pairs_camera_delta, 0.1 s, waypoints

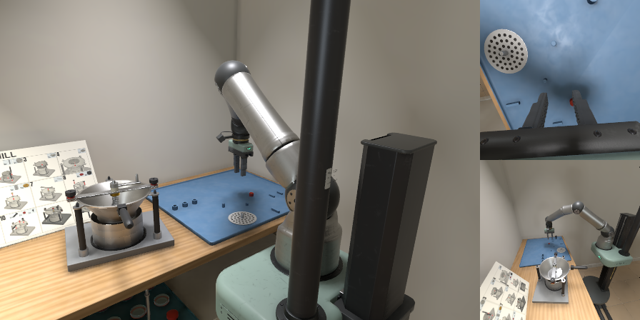R 0 45 1301, -2 96 29, -54 -25 80, 37. Base. Camera 567, 2 -96 -29

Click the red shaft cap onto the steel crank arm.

position x=+18 y=+2 z=+25 rotation rx=+0.3 ry=+4.2 rz=+1.2 | base forward=+0 left=+0 turn_left=+0.0
